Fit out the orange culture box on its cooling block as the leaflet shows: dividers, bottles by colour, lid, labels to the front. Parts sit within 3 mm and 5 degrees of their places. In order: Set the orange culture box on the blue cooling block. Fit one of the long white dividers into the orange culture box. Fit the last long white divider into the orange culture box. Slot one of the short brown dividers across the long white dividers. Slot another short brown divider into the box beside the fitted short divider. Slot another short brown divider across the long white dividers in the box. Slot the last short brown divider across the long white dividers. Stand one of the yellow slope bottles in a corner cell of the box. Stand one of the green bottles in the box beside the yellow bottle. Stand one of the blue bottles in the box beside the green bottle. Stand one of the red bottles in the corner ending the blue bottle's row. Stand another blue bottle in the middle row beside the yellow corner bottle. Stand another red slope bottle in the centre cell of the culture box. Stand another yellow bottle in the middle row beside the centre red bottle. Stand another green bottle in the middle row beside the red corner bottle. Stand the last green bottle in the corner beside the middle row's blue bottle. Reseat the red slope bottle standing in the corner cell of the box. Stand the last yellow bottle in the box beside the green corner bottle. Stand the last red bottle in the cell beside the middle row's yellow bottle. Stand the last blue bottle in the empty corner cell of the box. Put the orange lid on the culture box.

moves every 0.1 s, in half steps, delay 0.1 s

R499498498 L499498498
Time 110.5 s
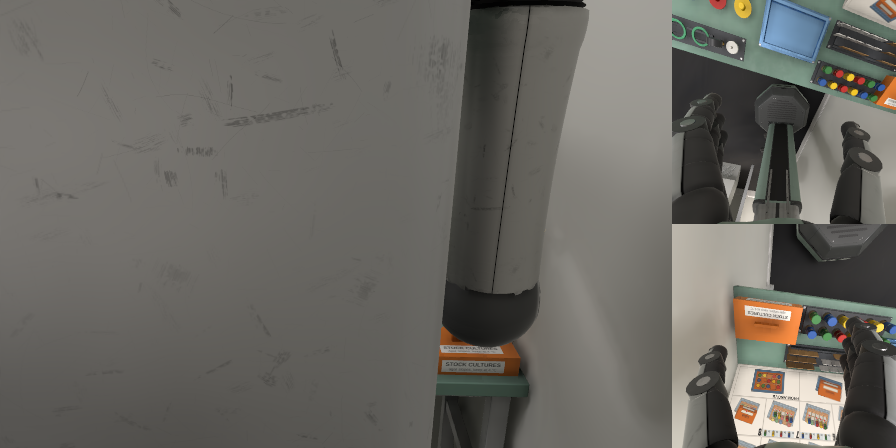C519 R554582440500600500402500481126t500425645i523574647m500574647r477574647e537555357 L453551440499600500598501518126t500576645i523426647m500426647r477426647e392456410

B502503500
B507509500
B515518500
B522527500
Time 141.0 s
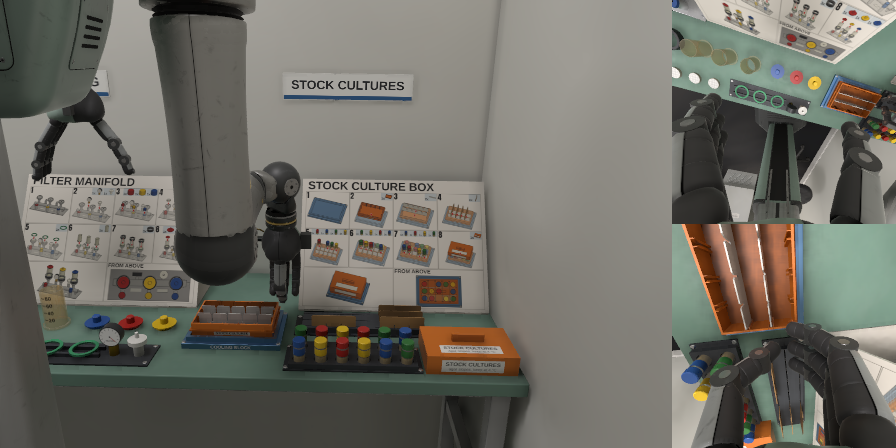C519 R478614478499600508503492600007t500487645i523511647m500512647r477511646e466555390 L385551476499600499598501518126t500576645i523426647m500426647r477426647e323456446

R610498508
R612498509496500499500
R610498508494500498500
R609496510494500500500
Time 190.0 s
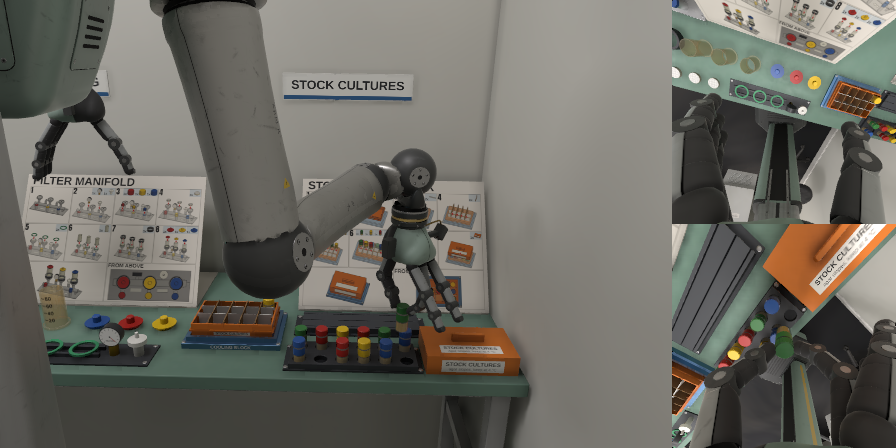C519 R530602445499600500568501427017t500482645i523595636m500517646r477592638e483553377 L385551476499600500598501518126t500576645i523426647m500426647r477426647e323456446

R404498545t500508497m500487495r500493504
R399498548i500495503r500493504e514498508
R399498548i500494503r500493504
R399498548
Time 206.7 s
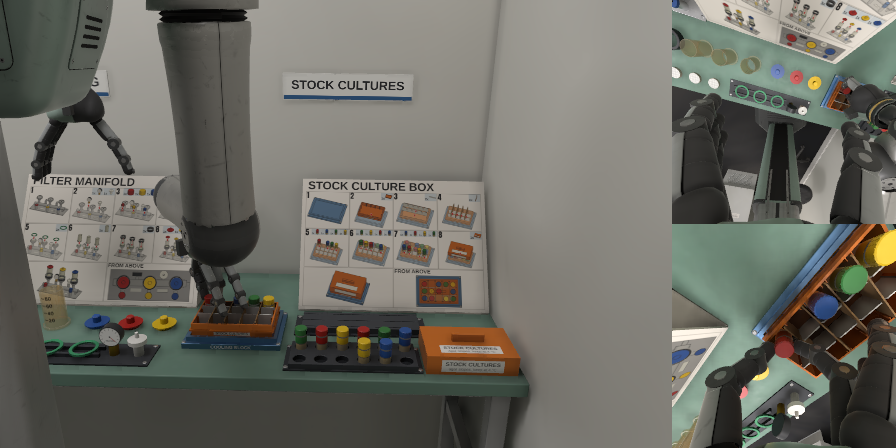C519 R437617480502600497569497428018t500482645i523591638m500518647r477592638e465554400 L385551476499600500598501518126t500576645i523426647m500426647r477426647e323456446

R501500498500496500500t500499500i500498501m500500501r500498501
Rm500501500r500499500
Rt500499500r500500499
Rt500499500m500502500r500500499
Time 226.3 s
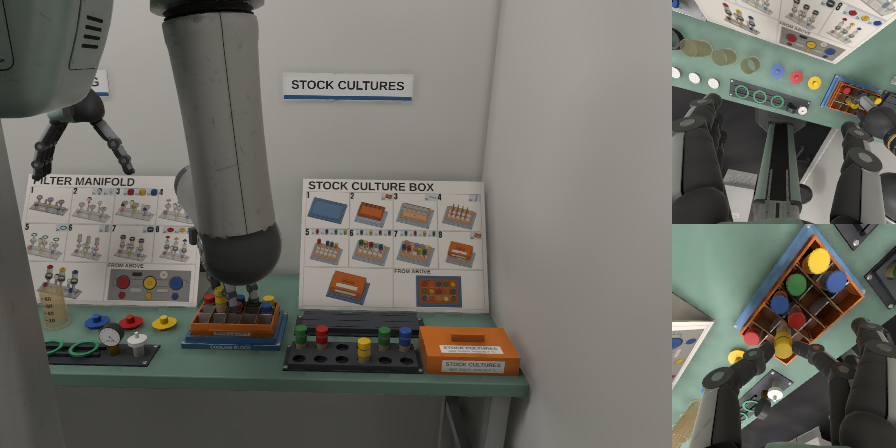C519 R445609472499600499569500428018t500481645i523578645m500516646r477579645e472555388 L385551476499600499598501518126t500576645i523426647m500426647r477426647e323456446

R501534498t500503499i500506497r500506497
R501520498i500507496m500496498r500507497
R499508498i500507496m500496499r500506497
Ri500506497r500505497
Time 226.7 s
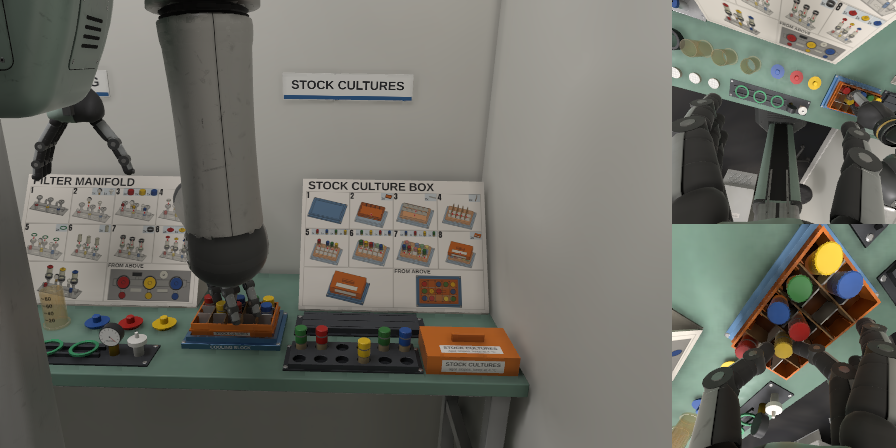C519 R445617472500600499569499428018t500480645i523583642m500517646r477584642e469555388 L385551476499600499598501518126t500576645i523426647m500426647r477426647e323455446

Rt500502499i500505497r500504497
Rr500504497
Rt500501500m500497499r500502499
R501498498500498500500t500501500i500499500m500499500r500499501
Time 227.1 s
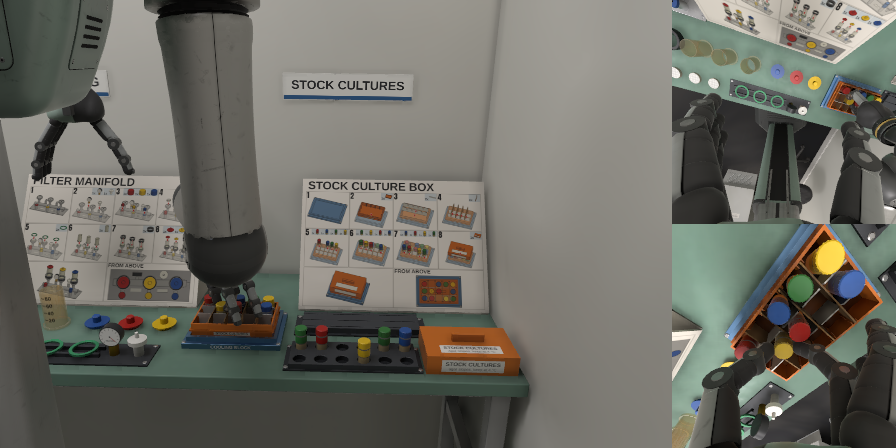C519 R445617472500600499569499428019t500480644i523590639m500517646r477590639e469555388 L385551476499600499598501518126t500576645i523426647m500426647r477426647e323456446

R501498498500496500500t500500501i500499501m500501500
Rt500499500
Rm500501500
Rt500499500m500501500
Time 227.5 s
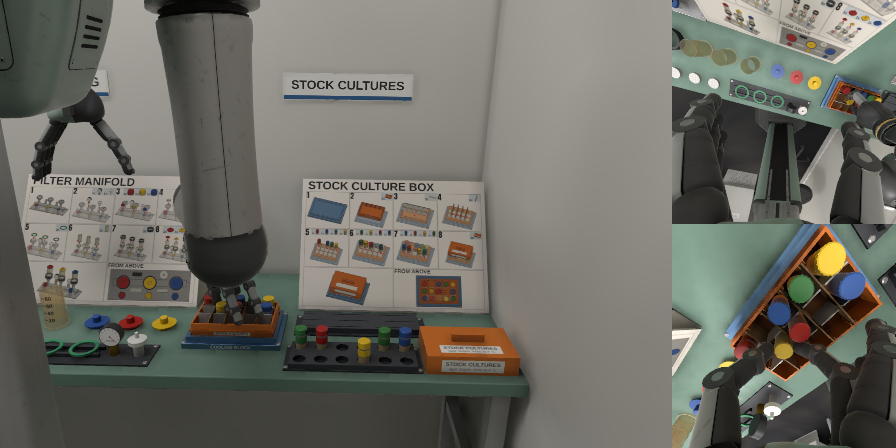C519 R445617472500600499570499429021t500480645i523589639m500518647r477588640e469555388 L385551476499600499598501518126t500576645i523426647m500426647r477426647e323456446

Rt500499500m500501500
R499486498
R501472496i500503498m500502500r500503498
R515466492i500508494r500508494
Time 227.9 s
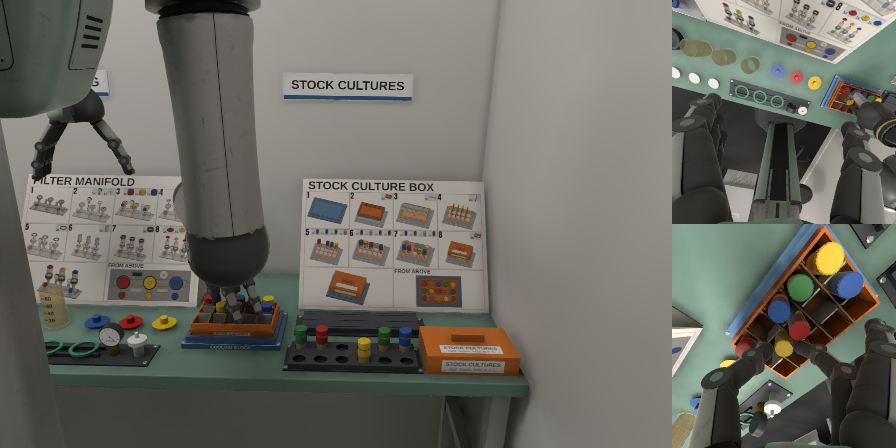C519 R445615472500600499570499429022t500479645i523589640m500519647r477588640e469555388 L385551476499600499598501518126t500576645i523426647m500426647r477426647e323456446

R532472484i500510492r500511492
R558484473t500499500i500510493r500510492
R579494462502502501500i500507495r500507494
R592498455i500504497r500504496
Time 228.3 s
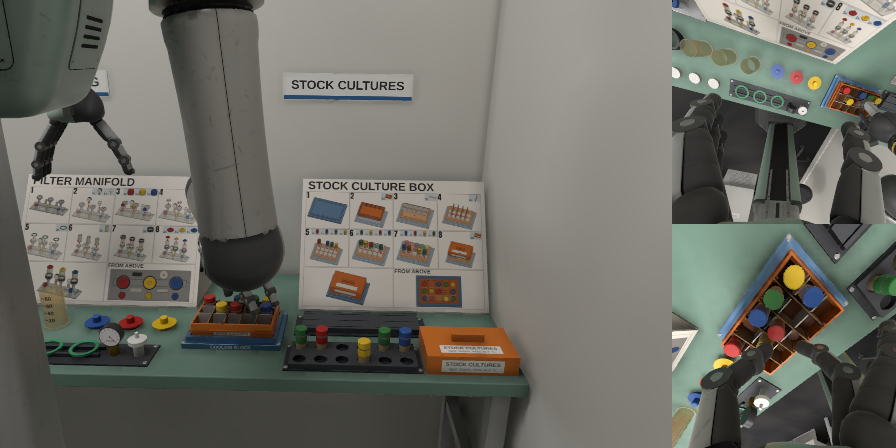C519 R455611468500600499570500429024t500478645i523599632m500521647r477599632e474554384 L385551476499600499598501518126t500576645i523426647m500426647r477426647e323455446

R594498454i500502498r500503498
R596500455502500501500
R591500457502502501500i500502498
R575504463i500504496
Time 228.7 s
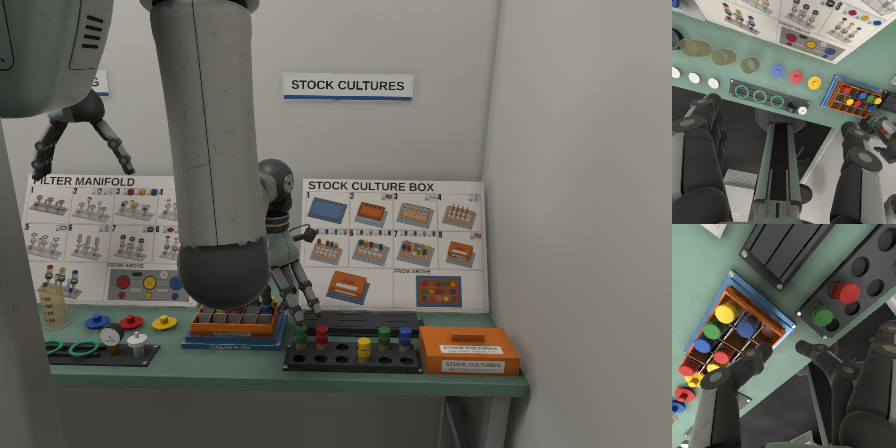C519 R476611459498600501569502428025t500478645i523600632m500521647r477603629e472553372 L385551476499600500598501518126t500576645i523426647m500426647r477426647e323456446

R555512474i500504496
R532526484
R512534493
R502534499
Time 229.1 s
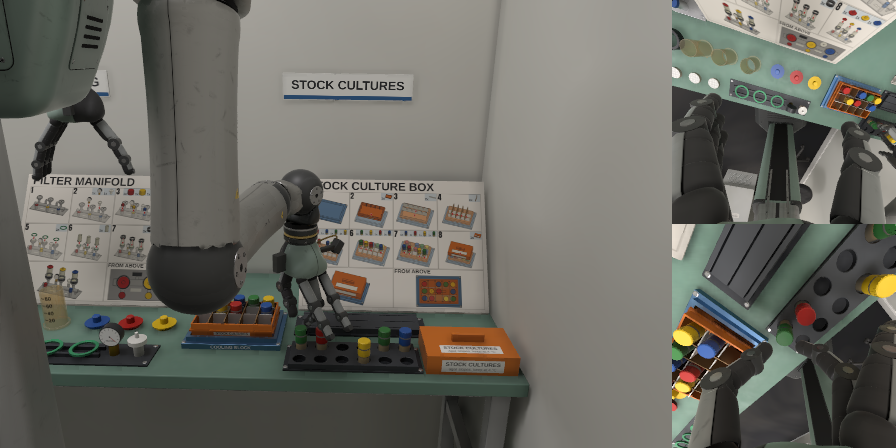C519 R486615454498600501569502428025t500478645i523600632m500521647r477602629e466553368 L385551476499600499598501518126t500576645i523426647m500426647r477426647e324456446

R501528498
R499516498
R499504498
hold
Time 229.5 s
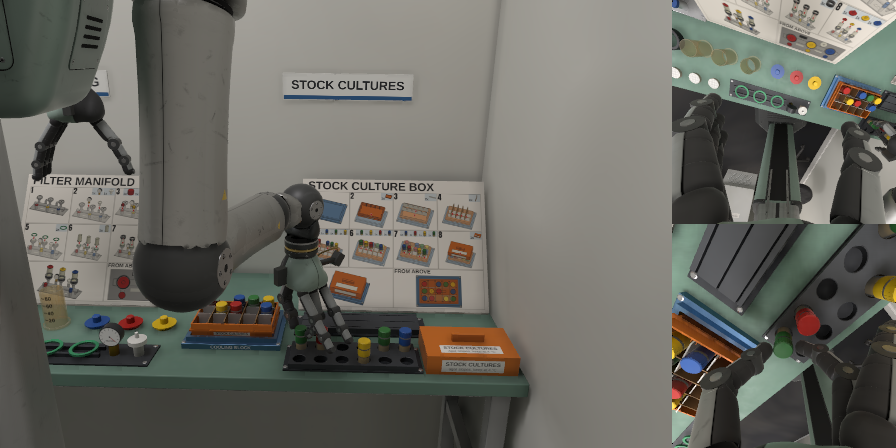C519 R486620454499600501569501428025t500478645i523600632m500521647r477602629e462553369 L385551476499600499598501518126t500576645i523426647m500426647r477426647e324456446

hold
R501498498500502500500t500502500i500503497m500498500
R499498498500504500500t500505500m500495500
R498498499m500495500
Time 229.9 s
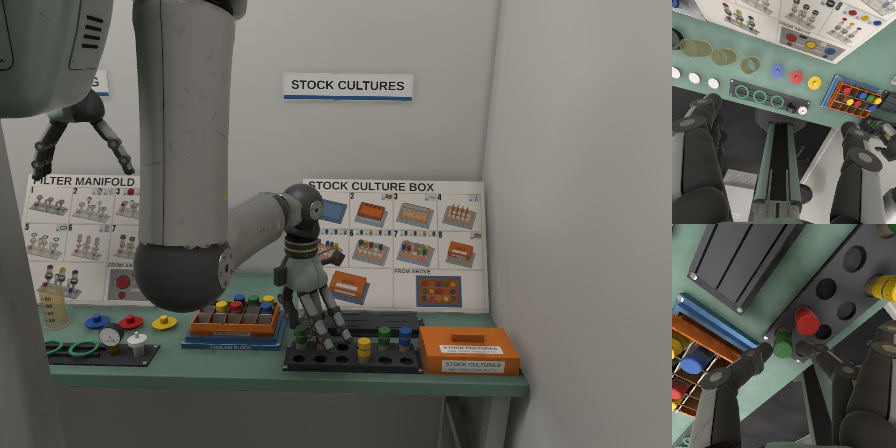C519 R486620454499600500568501427024t500478645i523600632m500520647r477602629e462553369 L385551476499600499598501518126t500576645i523426647m500426647r477426647e324456446

Rt500505500i500503497m500495500
R501486498t500501499m500496498
R501468498t500504498i500502499m500491496r500498501
R501442498t500507497i500498501m500487495r500495504
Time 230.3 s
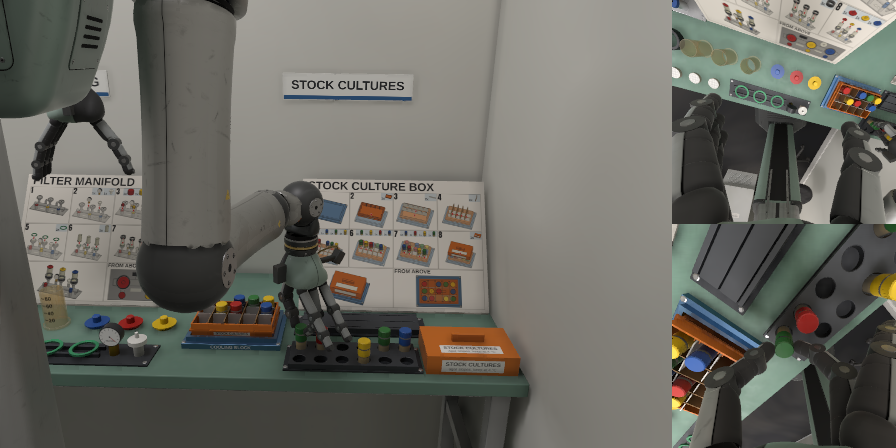C519 R486618454499600501568501426019t500481645i523599632m500518647r477602630e463553369 L385551476499600499598501518126t500576645i523426647m500426647r477426647e324456446

R496424499t500509497i500495504m500487495r500494505e546498490
R489432503i500494505r500494505
R476452506i500494505m500488496r500494505
R451472517i500493505r500494505
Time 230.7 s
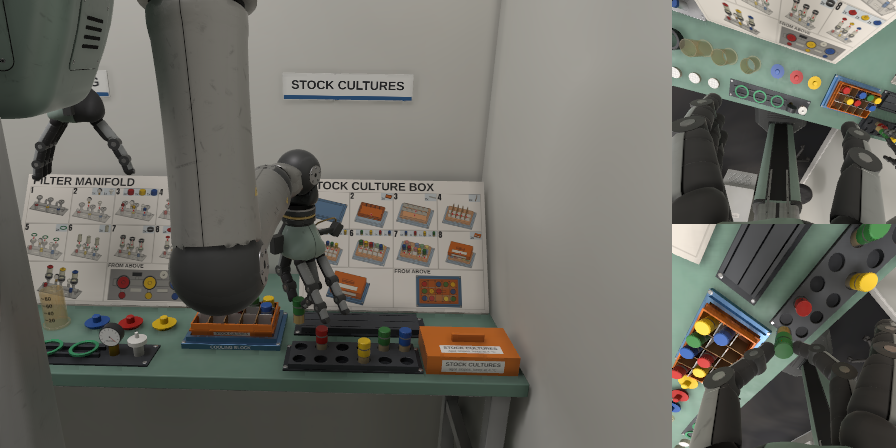C519 R485604455499600501568501426017t500481645i523595635m500516646r477596635e472553367 L385551476499600499598501518126t500576645i523426647m500426647r477426647e324456446

R426488527r500493505
R410498532500498500500
R403500535i500497502r500497502
R400498536
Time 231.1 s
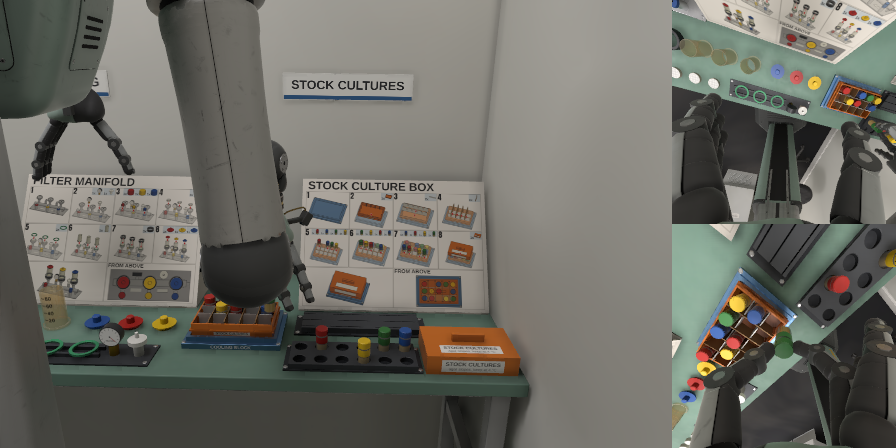C519 R468602461500600500568501427017t500481645i523589640m500517646r477587641e478553372 L385551476499600499598501518126t500576645i523426647m500426647r477426647e324456446

R400498536i500497502
R402498537501498502500
R407498534
R424502526
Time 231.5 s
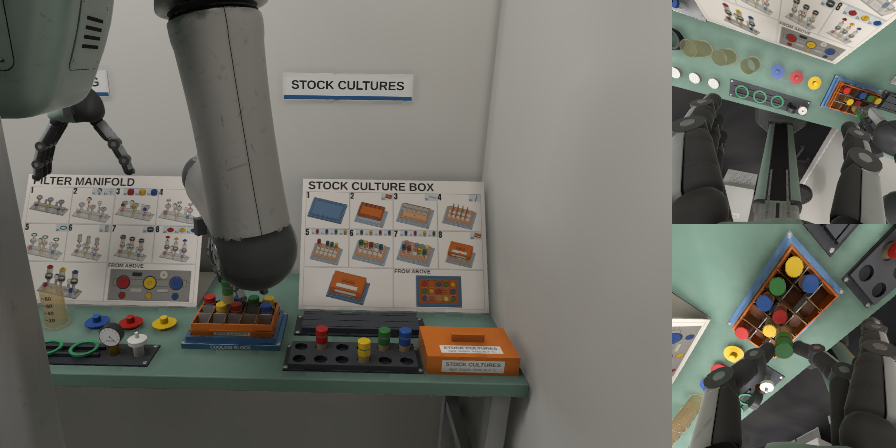C519 R447602469499600501569501428017t500481645i523586642m500517646r477587642e478554384 L385551476499600499598501518126t500576645i523426647m500426647r477426647e324456446

R449508517
R475516507
R492522500
R499516498
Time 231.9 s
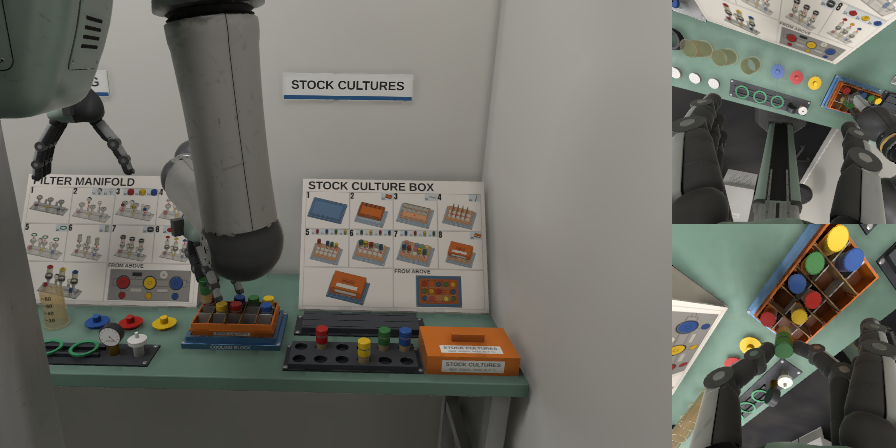C519 R437605473499600501569501428017t500481645i523586642m500517646r477587641e473555391 L385551476499600499598501518126t500576645i523426647m500426647r477426647e323456446

hold
hold
hold
R501512498498500499500t500506498i500501499m500490497r500502499
R501528498496500499500t500505498m500492497
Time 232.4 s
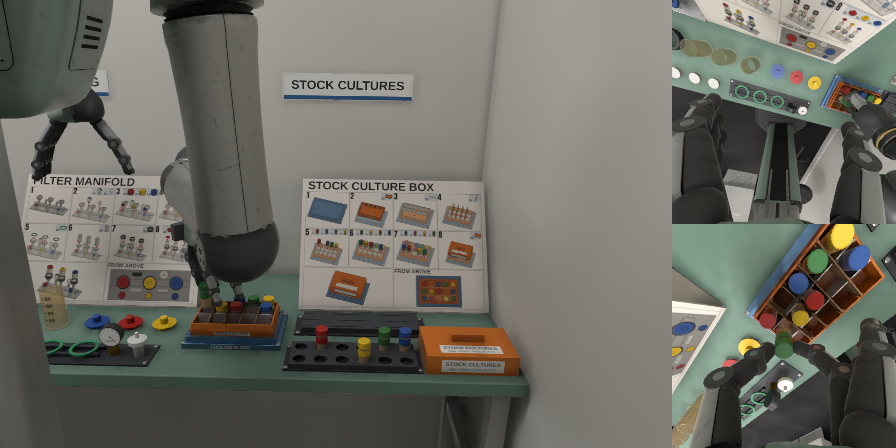C519 R437607473499600501569502428017t500481645i523586642m500517646r477587641e472555390 L385551476499600499598501518126t500576645i523426647m500426647r477426647e323456446

R500538500t500504499m500493498r500503498
R501540498m500494498r500503498
R501532498t500503499m500495498r500504497
R499518498i500501499r500504497
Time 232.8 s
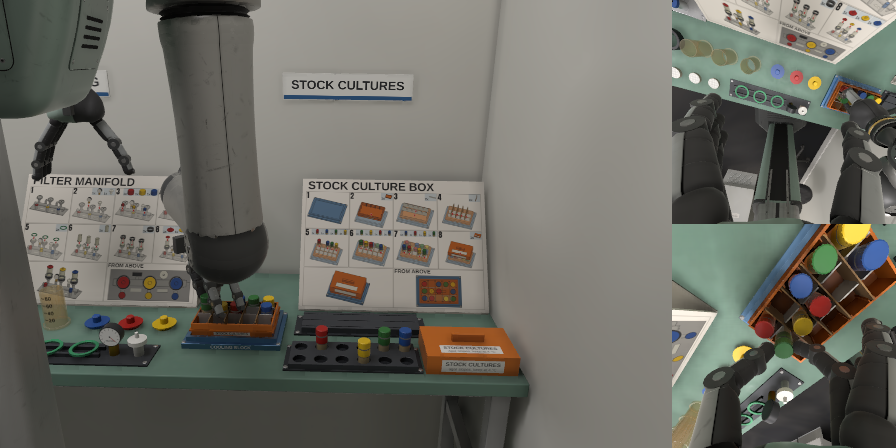C519 R438614473499600499569500428018t500481645i523587641m500517647r477589640e468555390 L385551476499600499598501518126t500576645i523426647m500426647r477426647e323456446

R501506498i500502499m500495499r500504497
R501502498i500502498m500496499
Rt500503499i500503498r500505496
hold
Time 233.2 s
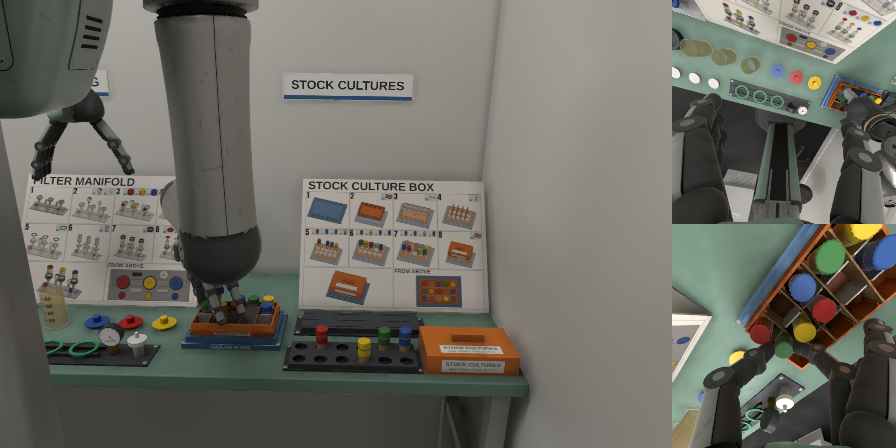C519 R438617473499600499569500428019t500481645i523588640m500517647r477592638e467555389 L385551476499600499598501518126t500576645i523426647m500426647r477426647e323456446

Ri500503498r500504497
hold
R501498498501498498500t500501499i500501500m500498499r500502498
Rt500501500i500499501m500499500r500499501
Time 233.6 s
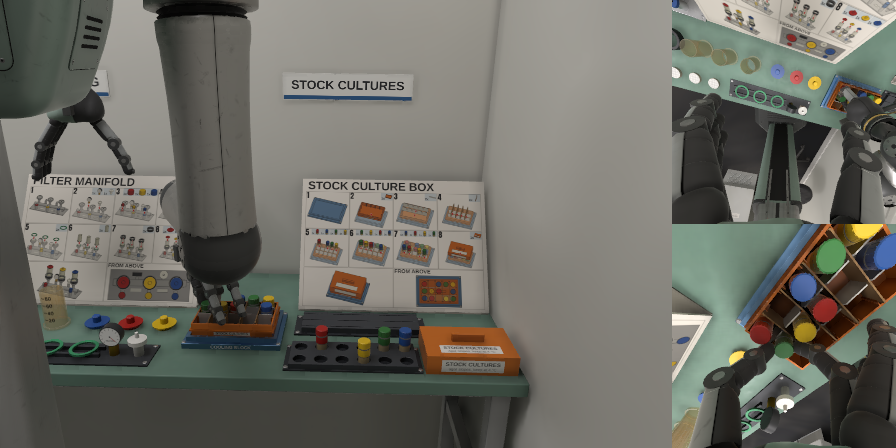C519 R437617473499600499569500428019t500481645i523591638m500518647r477594637e467555389 L385551476499600499598501518126t500576645i523426647m500426647r477426647e323456446

R501498498500498500500t500499500m500501500
hold
Rt500498500m500501500
Rm500501500
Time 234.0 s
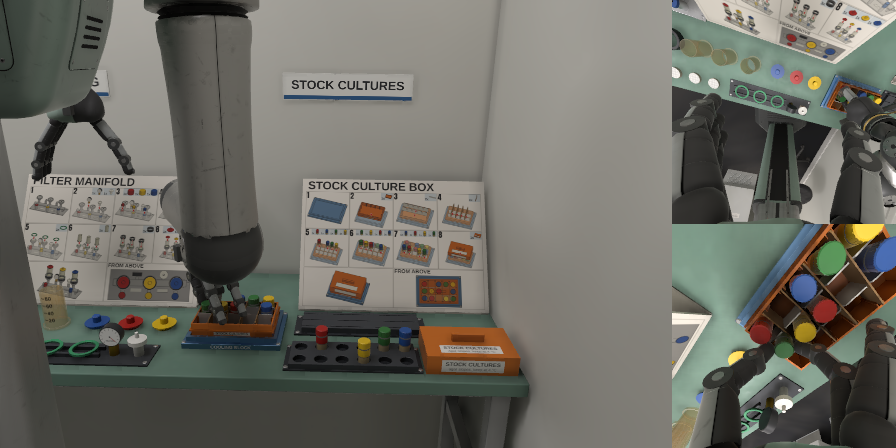C519 R438617473500600499570500429021t500480645i523590639m500519647r477592638e467555390 L385551476499600499598501518126t500576645i523426647m500426647r477426647e323456446

R499492498t500498500m500502500
R499478498t500499500i500503498r500503498
R509470496i500508494r500506495
R523470494i500509493
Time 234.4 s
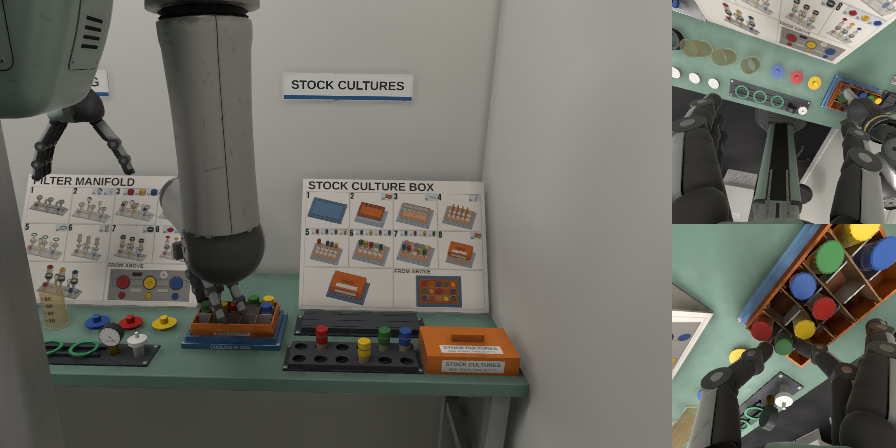C519 R437615473500600499570500429024t500478645i523590639m500520647r477592638e468555390 L385551476499600499598501518126t500576645i523426647m500426647r477426647e323456446

R545478488i500509493r500506495
R572488481i500506495r500506495
R590496478i500504496r500505496
R599498474
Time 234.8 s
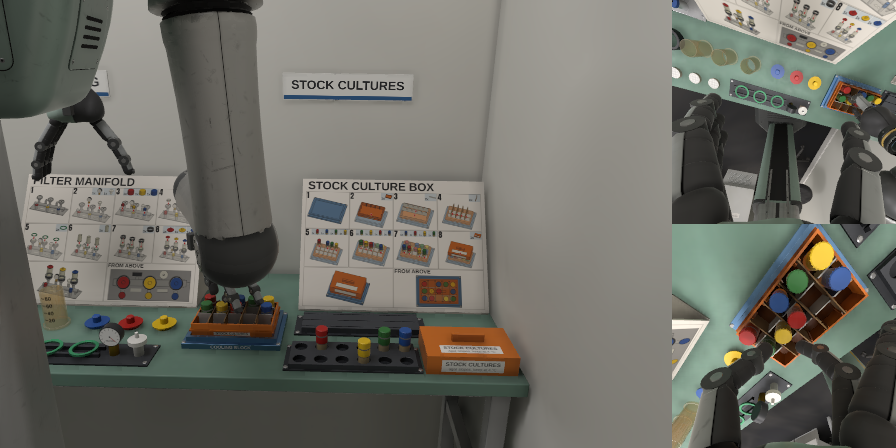C519 R447611471500600499570500429025t500478645i523601631m500521647r477599632e473555386 L385551476499600499598501518126t500576645i523426647m500426647r477426647e323456446

R601498475i500503497r500502498
R601500475i500504496
R603500475502500499500i500504496
R603498475i500504496r500502498e476498481
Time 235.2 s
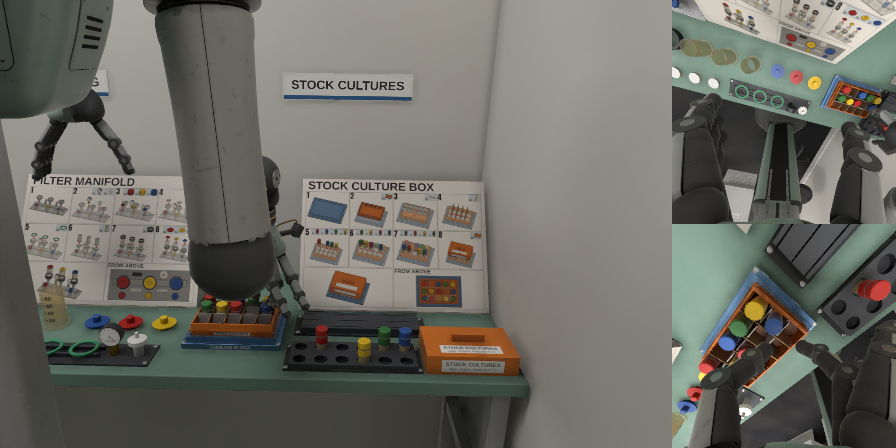C519 R469611466499600499570500429025t500478645i523599632m500521647r477601631e472554377 L385551476499600500598501518126t500576645i523426647m500426647r477426647e323456446

R603498473500502500500e476500491
R599500474500502500500i500504496
R601498475r500504497
R603498475
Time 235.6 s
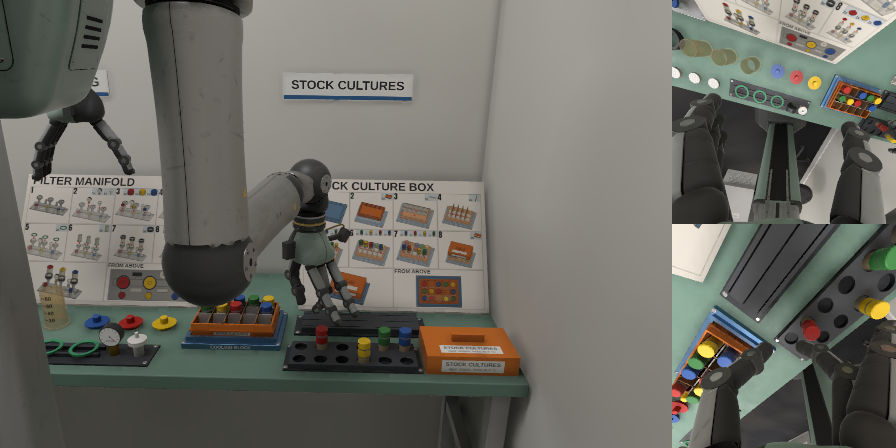C519 R492611460498600500569501428025t500478645i523599633m500521647r477600631e467554375 L385551476499600499598501518126t500576645i523426647m500426647r477426647e323456446

R602498477r500502498
R601498475501502498500i500504496
R588500477
R569506482
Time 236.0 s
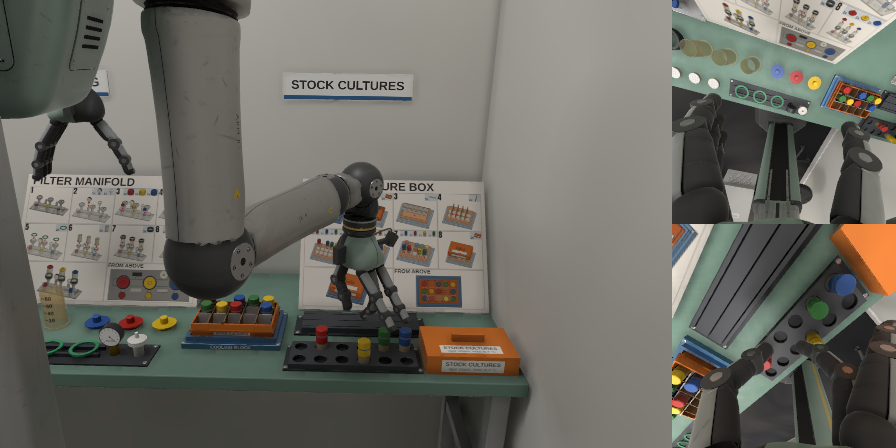C519 R514611455498600500569501428025t500478645i523598633m500521647r477603629e466555380 L385551476499600499598501518126t500576645i523426647m500426647r477426647e323456446

R545518488
R521530493i500504496
R505534495
R499530498
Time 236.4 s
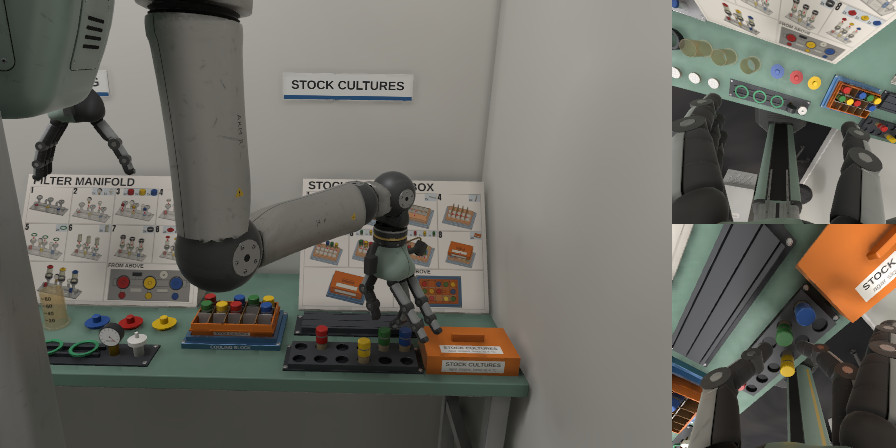C519 R525615453499600500569501428025t500478645i523598633m500521647r477603629e467555385 L385551476499600499598501518126t500576645i523426647m500426647r477426647e323456446

R497522497
Ri500506494
R499500498
hold
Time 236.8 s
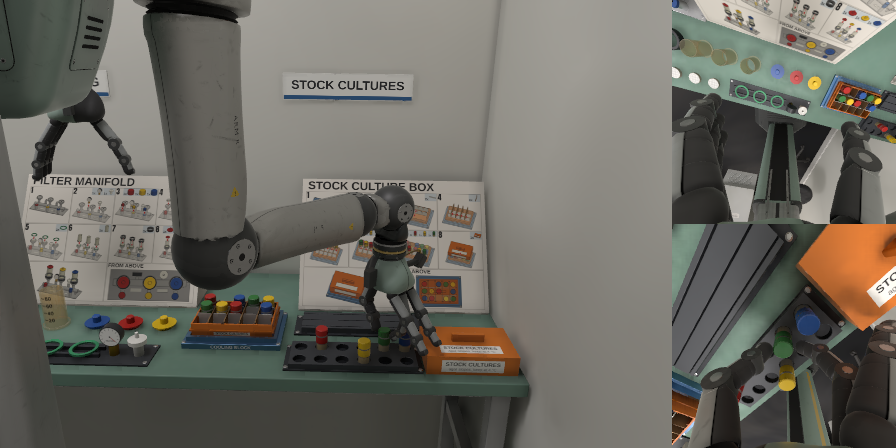C519 R525620453499600500569501428025t500478645i523598633m500521647r477603629e466555386 L385551476499600499598501518126t500576645i523426647m500426647r477426647e323456446

Ri500504496
Rt500504500m500495500
R499498498500502500500t500505500m500494500
Rt500505500m500494500
R499498498500502500500t500501500m500498499
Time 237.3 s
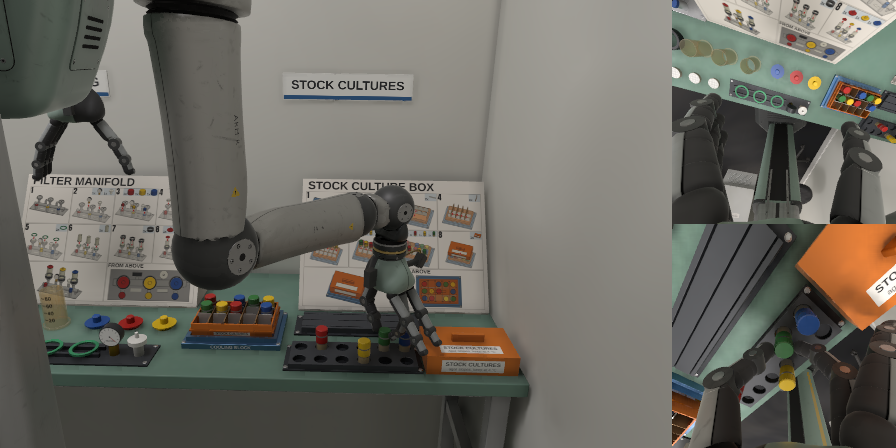C519 R525620453499600500568501427020t500481645i523599633m500518647r477603629e466555386 L385551476499600499598501518126t500576645i523426647m500426647r477426647e323456446

R499490498t500503498i500503497m500493497r500498501
R498474499t500507497i500501500m500488495r500494505
R498450499t500509496i500497503m500486494r500494505
R498426499i500495504m500487495r500494505
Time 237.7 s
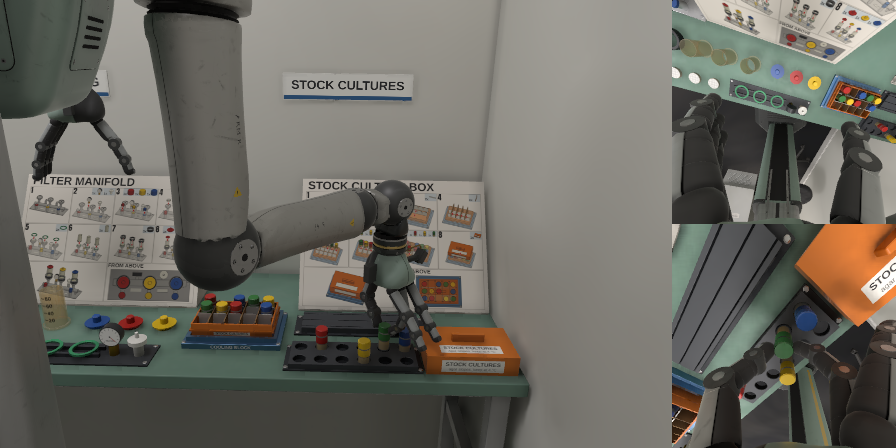C519 R525617453499600500568501426018t500481645i523598633m500517647r477599632e467555386 L385551476499600499598501518126t500576645i523426647m500426647r477426647e324456446

R492424500t500508497i500494505m500487495r500494505
R477442502i500493505r500493505
R450466509r500493504
R421486513r500493504
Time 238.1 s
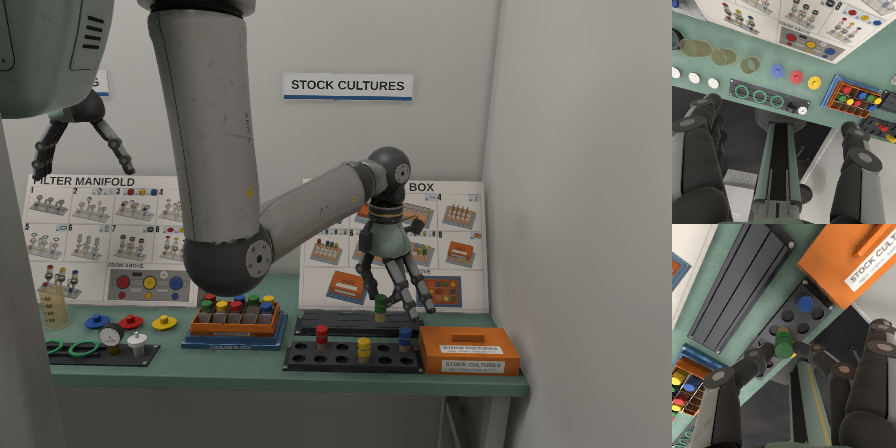C519 R521603454499600500568501426017t500482644i523591638m500517646r477592637e471555382 L385551476499600499598501518126t500576645i523426647m500426647r477426647e324456446

R399496517i500497502r500493504
R389498518502498501500i500496502r500493504
R389498518r500493504e496496478
R389498518r500493504e503498488
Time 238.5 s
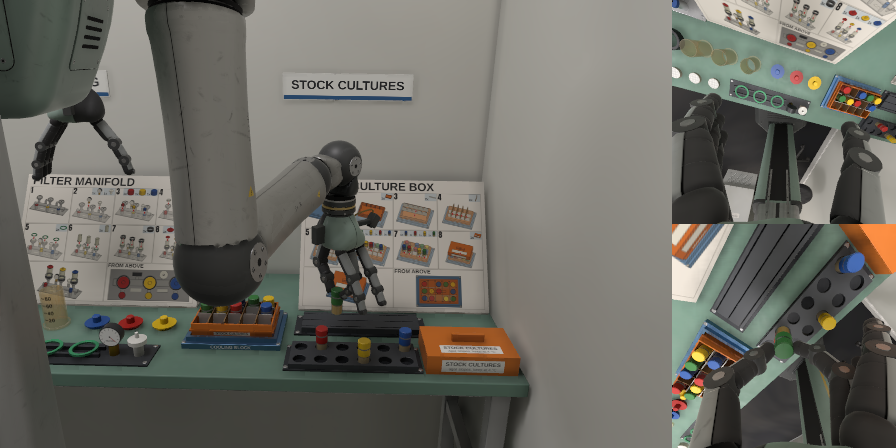C519 R500602458500600501568501427017t500482644i523587641m500517646r477584642e470554375 L385551476499600499598501518126t500576645i523426647m500426647r477426647e324456446

R388498520i500496502e513498498
R390500521499498502500i500495502e517500507
R403502518e510502515
R426504512i500496502r500499500e504502516
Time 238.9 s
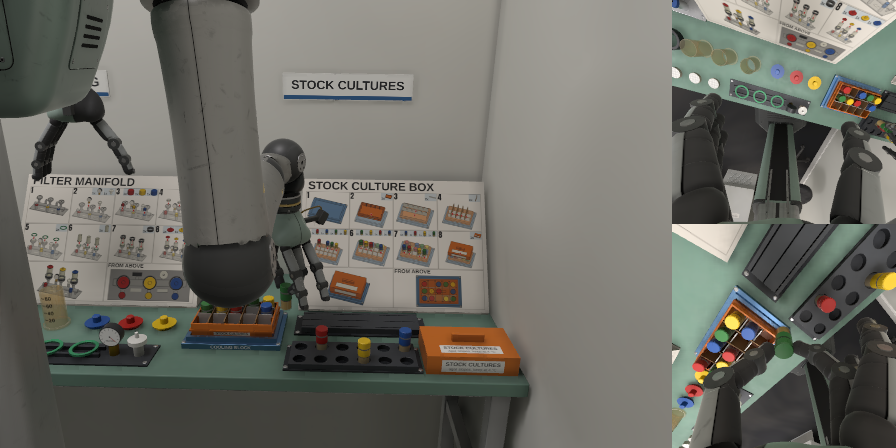C519 R476602462500600500569501428017t500482644i523582643m500517646r477579645e473553373 L385551476499600499598501518126t500576645i523426647m500426647r477426647e324455446

R454512508i500496502e497502512
R479522502e488502505
R492520498e487502502
R499510498e491500502
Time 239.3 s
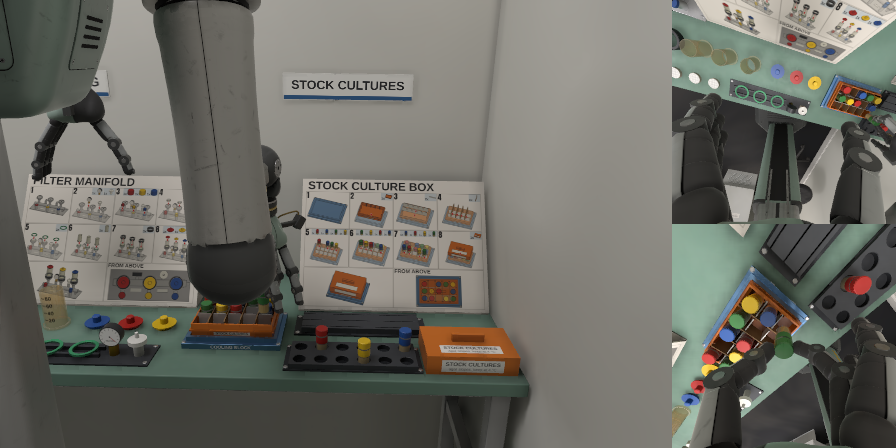C519 R467606464499600500569501428017t500482644i523578645m500517646r477578645e474554375 L385551476499600499598501518126t500576645i523426647m500426647r477426647e324456446

Re497500503
hold
hold
R500512500499500498500t500506498m500489496
R500528500497500495500t500505498i500501500m500491497
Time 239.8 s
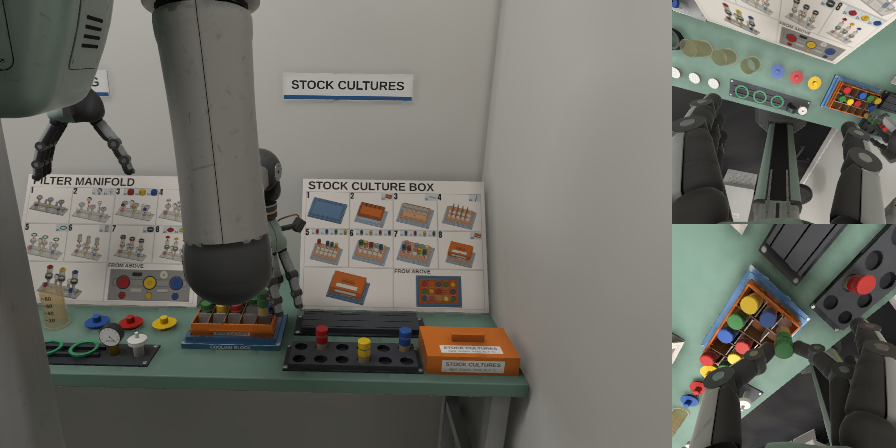C519 R467607464499600500569501428017t500482644i523578645m500517646r477578645e473554375 L385551476499600499598501518126t500576645i523426647m500426647r477426647e323456446

R501540498t500504499i500502499m500493498r500502499
R501542498t500504499i500505498m500494498r500505498
R499532498t500503499i500506497r500507497
R499520498500500500500i500507496m500495498r500507496
